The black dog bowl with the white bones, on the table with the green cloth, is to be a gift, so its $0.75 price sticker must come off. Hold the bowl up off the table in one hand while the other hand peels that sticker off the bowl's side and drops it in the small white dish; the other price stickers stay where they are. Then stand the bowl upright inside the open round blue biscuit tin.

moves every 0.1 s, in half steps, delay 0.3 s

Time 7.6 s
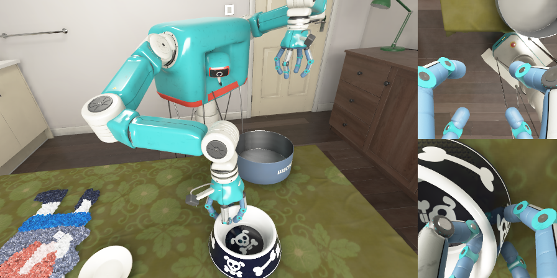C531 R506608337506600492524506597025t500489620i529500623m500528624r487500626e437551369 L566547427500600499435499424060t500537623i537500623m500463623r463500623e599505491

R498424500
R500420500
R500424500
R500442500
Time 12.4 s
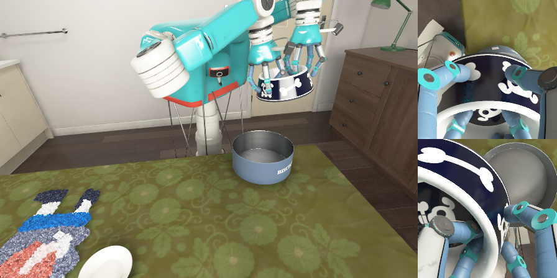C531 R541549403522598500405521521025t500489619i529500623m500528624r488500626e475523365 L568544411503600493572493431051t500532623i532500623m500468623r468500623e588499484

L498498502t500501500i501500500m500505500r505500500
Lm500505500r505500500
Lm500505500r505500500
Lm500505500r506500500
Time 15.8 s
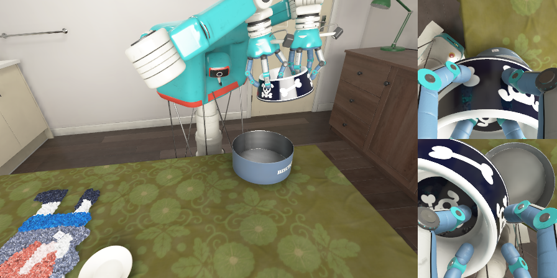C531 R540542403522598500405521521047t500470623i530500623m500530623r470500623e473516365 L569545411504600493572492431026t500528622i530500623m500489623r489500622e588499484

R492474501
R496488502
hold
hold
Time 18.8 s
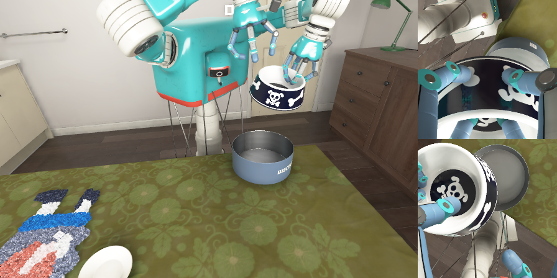C531 R530527402521598496404521516054t500460620i596500608m500527611r407500611e464501366 L563550416471594519594531489026t500528622i530500623m500489623r489500622e583508478

R512512517498498500500t500504500 L489506511518468516500
R510512515498498500500t500498502i499500501m500492497r498500498 L491506511516468516500
R512512515498498500500t500494501i501500500m500499500r497500497 L491506513516466516500
R512510517t500504498m500499500 L491506513518466516500
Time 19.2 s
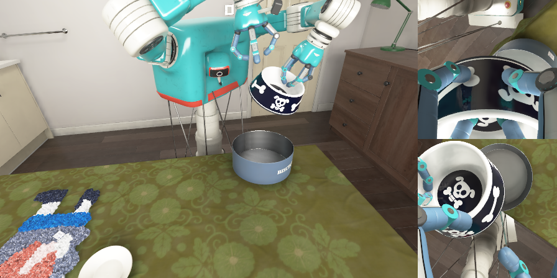C531 R532529405521598495403522514037t500474612i596500608m500524611r407500611e468502366 L561552419455586522589542518026t500528622i530500623m500489622r489500622e586513479

R510510517498498500500t500505498m500504501 L489506513518468516500
R510510515 L489506513516468516500
R510512517498498500500 L491506513516466516500
R510512517m500501500 L491506513516466516500
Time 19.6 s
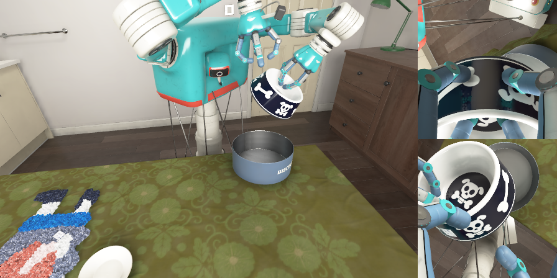C531 R535532408521598494403522513034t500474612i597500608m500521611r407500612e472503367 L558554421440577521576547545026t500528622i530500623m500489622r489500622e592518483

R510512515 L491506511516466516500
R510512515498498500500 L489506513518466516500
R510512517 L489506513518466518500
R512510517498498500500 L489508513516468516500
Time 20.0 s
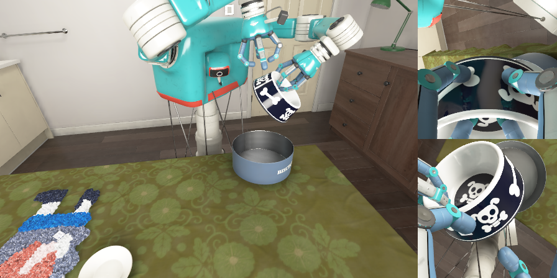C531 R538535411521597493403522511034t500476611i597500608m500524611r407500612e476504368 L556556423427567513556547568026t500528622i530500623m500489622r489500622e600523489

R510510515 L491506513515470514500
R509508513 L491504513515472514500
R507506511498500500500 L493502509511478511500
R503504508 L495500506507486507500
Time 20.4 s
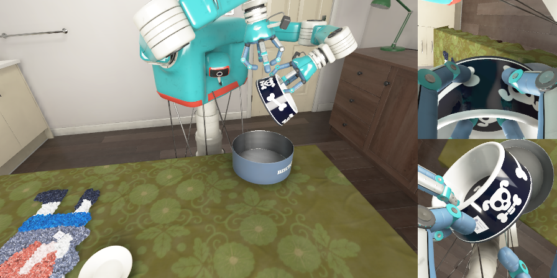C531 R541538414521597492403522510034t500477611i597500608m500524611r407500612e481505369 L554558425418557502532542585026t500528622i530500623m500489622r489500622e607528497

R502500504 L496500504504492504500
R500498502
hold
hold
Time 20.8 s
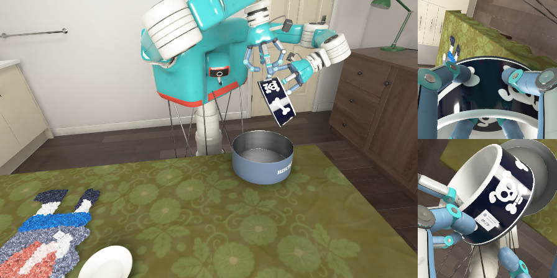C531 R542540415521597491403522510034t500477611i597500608m500524611r407500612e483505370 L553559426414551494516536592026t500528622i530500623m500489622r489500622e610530501

R498502502500498500500
R500510502502498500500
R500520502
R502528500504500502500
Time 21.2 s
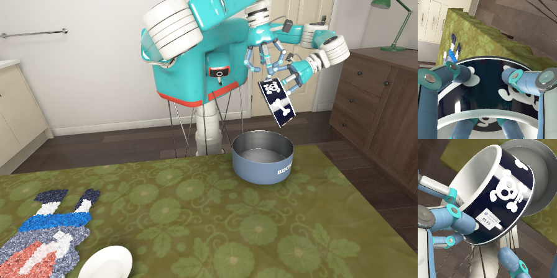C531 R542541416521597492403522509034t500477611i597500608m500524611r407500612e483505370 L552559426414550494515536592026t500528622i530500623m500489622r489500622e610531501

R502528502
R502524502
R500514502500500500500
R500508500
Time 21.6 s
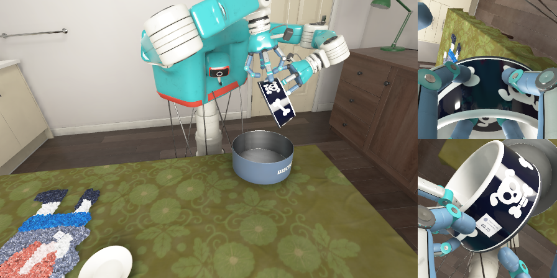C531 R543547415520598494403520509034t500477611i597500608m500524611r407500612e483509369 L552559426414551494515536592026t500528622i530500623m500489622r489500622e610531501

R500506500
hold
hold
R500500502t500499501
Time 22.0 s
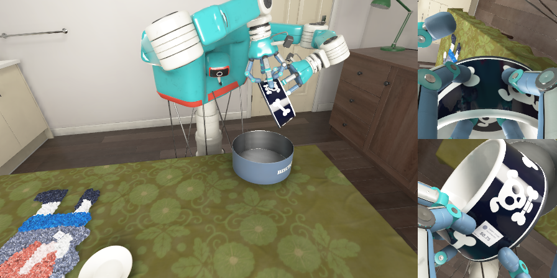C531 R543549415520598494403520509034t500477611i597500608m500524611r407500612e483511369 L553560426414551494515536592026t500528622i530500623m500489623r489500622e610531501

Rm500500501
hold
Rt500503501m500496501
Rt500504501 L498492502
Rm500495500
Rt500503501m500495500
Rt500502501m500495500 Li464500479
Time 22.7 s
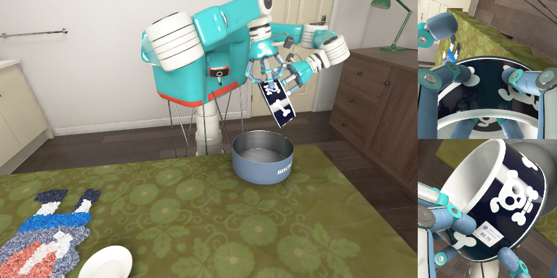C531 R544549415520598494403520509030t500479611i597500608m500522611r407500612e484511369 L552560426414551494515536592026t500529622i530500623m500489622r490500622e610530501

Rt500502501m500495500
Rt500503501m500495500
Rt500503501m500495500
Rt500504501m500495500
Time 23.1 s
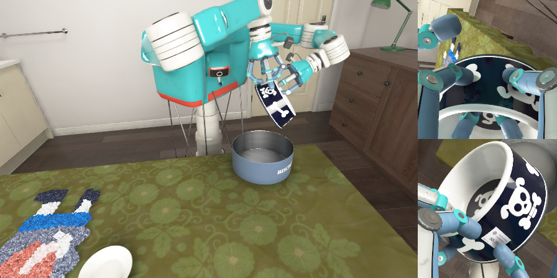C531 R544550415520598494403520509019t500484611i597500608m500517611r407500612e484511369 L552559426414551494515536592025t500529622i527500622m500491622r492500621e610530501

Rt500504500m500494500
Rt500505500m500494500
Rt500505500m500494500 Lm500527476r527500476
Rt500505500m500494500
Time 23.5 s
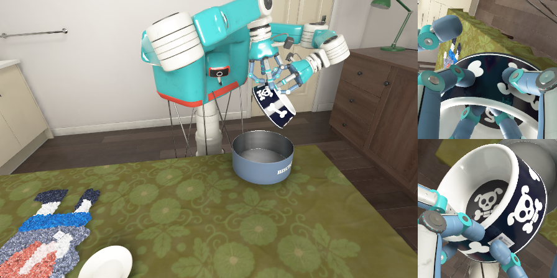C531 R544550415520598494403520509010t500488612i597500608m500511612r407500612e484511369 L552559426414551494515536592022t500528622i525500622m500493621r494500620e610530501

Rm500498499
Rt500503498i498500502m500495497r497500497
R500496502t500503497i495500504m500495496r499500500 Lt500479489i472500482
R502496500t500503498r501500500
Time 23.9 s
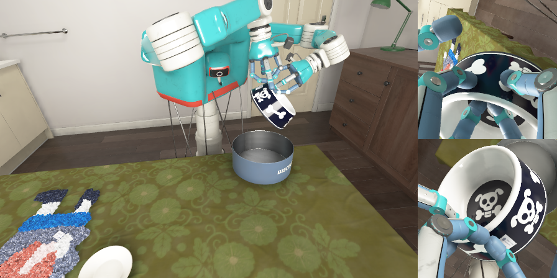C531 R544550415520598494402520509000t500494612i597500608m500505612r407500612e484511369 L552559426414551494515536592018t500525621i522500621m500493620r494500620e610530501

R506496501i496500503r501500501
R508496501i495500504r503500502
R506496501i495500504r505500503
R504496500t500502498i496500503m500496497r503500502
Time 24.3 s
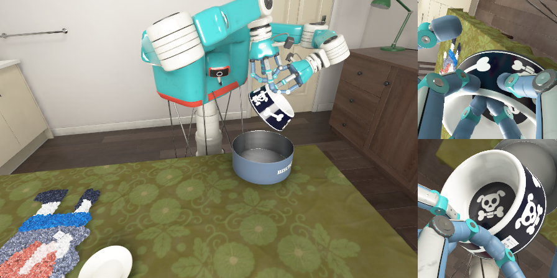C531 R544550415520598494403520509000t500495611i592500612m500504612r408500612e484511369 L552559426414551494515536592015t500522620i518500620m500494620r495500620e610530501

R502496500i498500501r503500502
hold
Ri499500500
Rt500501498m500497497
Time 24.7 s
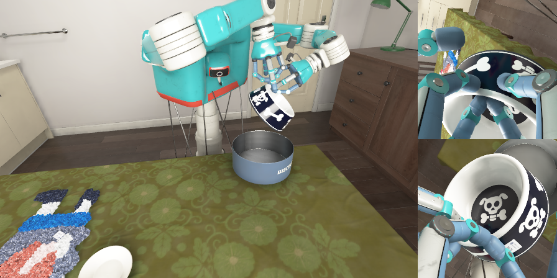C531 R546549415520598494403520509000t500495611i587500616m500504612r412500615e485511369 L552559426414551494515536592015t500522620i518500620m500494620r495500620e610530501

hold
R498494502
R498492502
R498490502
R498490502
R496486502
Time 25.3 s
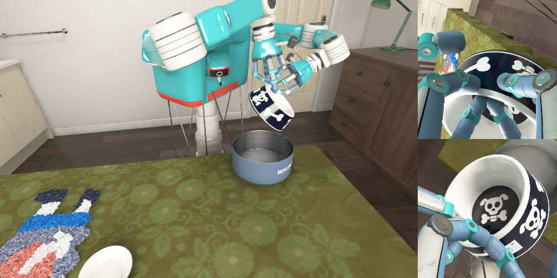C531 R546549415520598494402520509000t500494610i586500616m500504611r414500616e485511369 L552559426414551494515536592015t500522620i518500620m500494620r495500620e610530501

R496484504t500501499
R496486504
Rm500498498
hold
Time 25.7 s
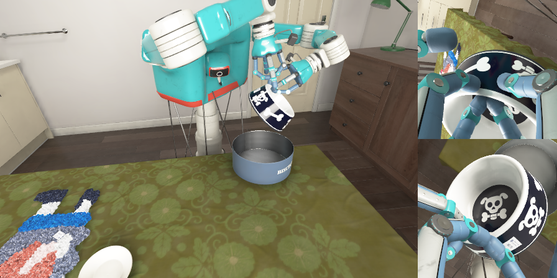C531 R545547415520598494403520509000t500494610i586500616m500504611r414500616e485509369 L552559426414551494515536592015t500522620i518500620m500494620r495500620e610530501

hold
R497494494502502502500
R494488485502504504500
R489482471503506506500
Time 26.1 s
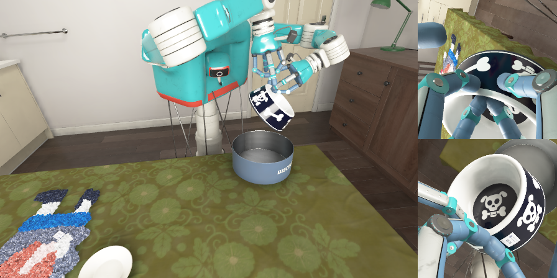C531 R545546415520598494402520509000t500494610i586500616m500504610r414500616e485509369 L552559426414551494515536592015t500522620i518500620m500494620r495500620e610530501

R486476462505508509500
R484474458505510511500
R484474458503510508500
R487478466501506506500
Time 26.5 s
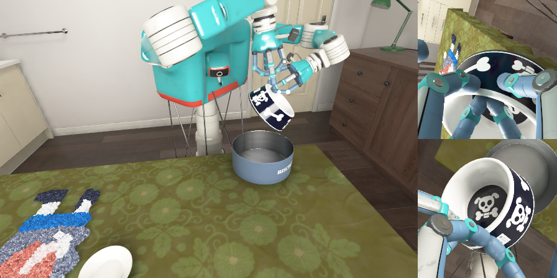C531 R543543410515599496402515514000t500494610i586500616m500504610r414500616e481508368 L552559427414551494515536592015t500522620i518500620m500494620r495500620e610530501

R492484479502504504500
hold
R498496500500502502500
hold
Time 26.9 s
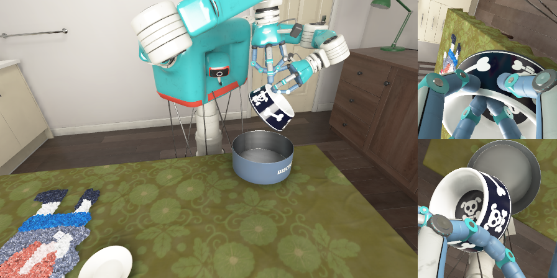C531 R541539402510600498402510519000t500494610i586500616m500504610r414500616e477507367 L552559426414551494515536592015t500522620i518500620m500494620r495500620e610530501

R498498502500500500500
Rt500501500m500498499
Rt500494506i498500502m500506506r502500502
Rt500472515i494500504m500527515r506500504
Rt500453516i490500506m500548516r511500506
Rt500446507i489500506m500557508r512500506
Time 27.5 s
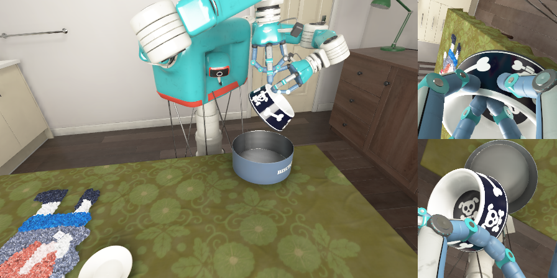C531 R541539402509600498402509520000t500493612i586500616m500505612r414500616e477507367 L552559426414551494515536592015t500522620i518500620m500494620r495500620e610530501

Rt500462499i492500504m500541499
Rt500478495m500526495
Rm500512496 Lm500526476
Rt500497498r501500500 Lm500525476r525500476
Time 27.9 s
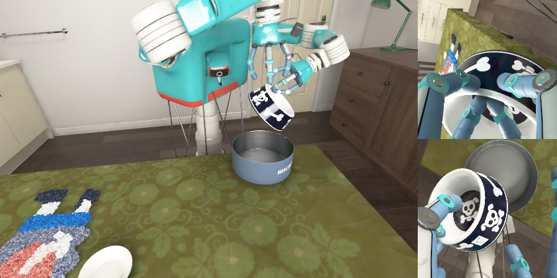C531 R541539402509600498402509520102t500441628i576500622m500556628r424500622e477507367 L552559426414551494515536592015t500522620i518500620m500494620r495500620e610530501

Rt500504499i495500500m500498499r505500500 Lm500526477r525500477
R502498498502502502500t500512500i487500500m500489499r512500500e500492502 Lm500525477
R509500495503506506500t500512500r511500500e507482507 Lm500527476
R515502490505512513500t500510499i490500499m500490499r510500499e517482510
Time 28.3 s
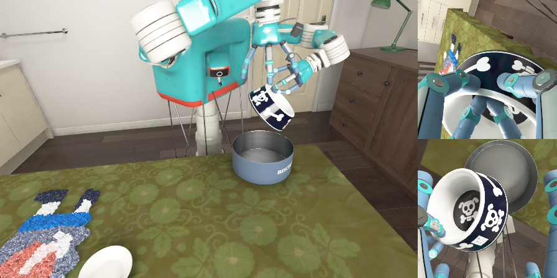C531 R541539402509600498402509520126t500428623i573500623m500572624r428500623e477507367 L552559426414551494515536592015t500522620i518500620m500494620r495500620e610530501

R522504484506516517500t500506500i489500500m500489500r510500500e527492511 L500496502
R528506479508518521500t500504500i488500500m500488500r511500500e537490516
R533508475509522525500t500504500i488500500m500488500r511500500e542486521
R533508475511524525500t500506500i489500500m500488500r511500500e546486523
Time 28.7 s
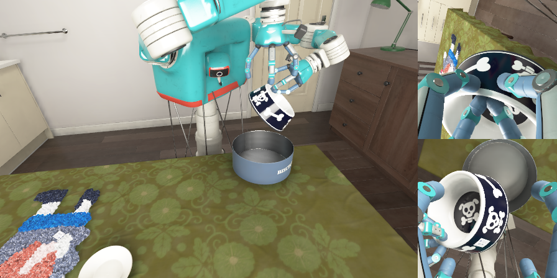C531 R543540400502600501404502526104t500442623i558500623m500559623r442500623e481504369 L552559427414551494515536592015t500522620i518500620m500494620r495500620e610531501

R535512478511524525500t500507500i488500500m500488500r511500500e547486527
R534514482510522523500t500508500i495500500m500495500r510500500e551490530
R534516485508520521500t500509500i495500500m500495500r505500500e553496532
R535520492508520521500t500509500i496500500m500496500r504500500e556504536
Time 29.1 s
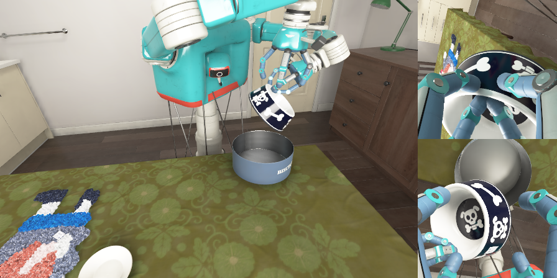C531 R550542395485598510411482541083t500448623i544500623m500544623r455500623e491501374 L553559427414551494515536592015t500522620i518500620m500494620r495500620e610530502

R535524496508520521500t500501500i497500500m500498500e560510541
R534524498508518519500t500507499i486500497m500487497r514500497e560520541
R530524499508518517500t500504500i499500500m500499500r501500500e556526540
R520526502506516515500t500506499i494500499m500493499r506500499e545524535
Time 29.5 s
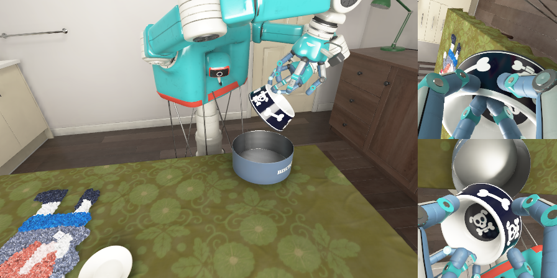C531 R558547392469593522424462553066t500459623i538500623m500538623r462500624e503501382 L553559427414551494515536592015t500522620i518500620m500494620r495500620e610531501

R510526505505512513500t500501500i505500501m500505501r495500501e531522525
R497524508503508510500
R489524509503506506500
R483522506502504504500m500502500
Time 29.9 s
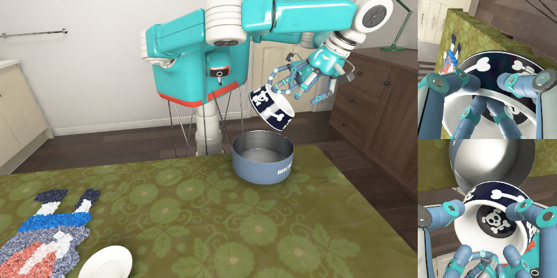C531 R563552392463588530435452558055t500464623i532500623m500532622r468500623e513506389 L553559427414551494515536592015t500522620i518500620m500494620r495500620e610531502

R483518506502504502500
R487512507r499500500
R491506505
hold
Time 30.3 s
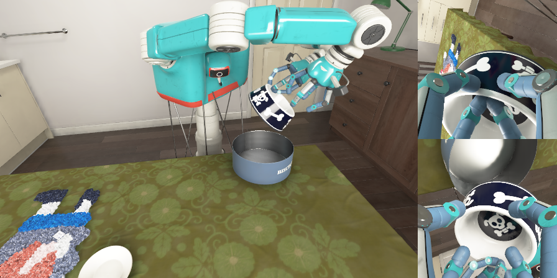C531 R561558394459585534440447560060t500463623i536500623m500537623r464500623e511509387 L553559427414551494515536592015t500522620i518500620m500494620r495500620e610531502

hold
hold
R496502504t500502500i497500500m500497500r504500500
R491506507500502500500t500506499i490500498m500490498r510500498
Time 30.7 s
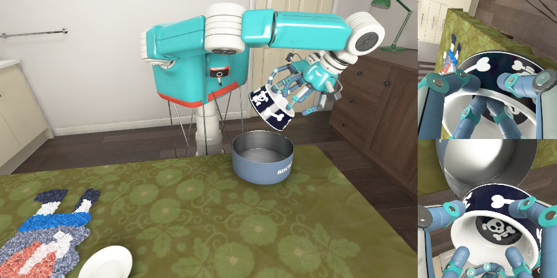C531 R560559394460585534440447560060t500463623i536500623m500537623r463500623e510509386 L553559427414551494515536592015t500522620i518500620m500494620r495500620e610531502

R485512510502504498500t500502500i496500499m500496499r504500499
R479518512i502500500m500501500r498500500
R476522514502502498500m500504501
R476524514t500502501i500500501m500500501r500500501
R476526514t500504499i494500499m500494499r507500499
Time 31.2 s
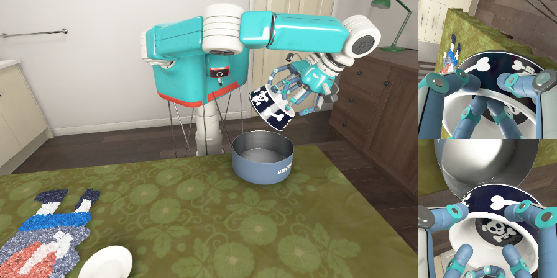C531 R558562396461585536441447561051t500467623i530500622m500531622r469500622e507509383 L553559427414551494515536592015t500522620i518500620m500494620r495500620e610531502

R479526512t500502500i498500500m500498500r502500500
R481522510t500505499i493500499m500493499r507500499
R485518508t500499501i502500501m500502501r498500501
R489510507m500502501
